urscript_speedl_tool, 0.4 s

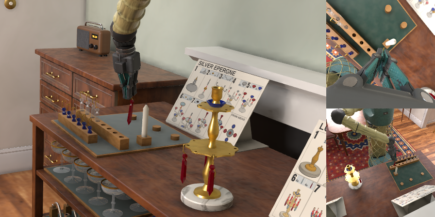R -85 446 1830, 12 96 23, 88 0 -48, 2. Base. Camera 657, 2 26 96, 100 -7 0

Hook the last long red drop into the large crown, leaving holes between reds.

speedl(in_tool([-0.059, 0.235, -0.015, 0.18, -0.19, -0.80]), a=5)
rq_move(255)
set_base([0.000, 0.000, 0.000])
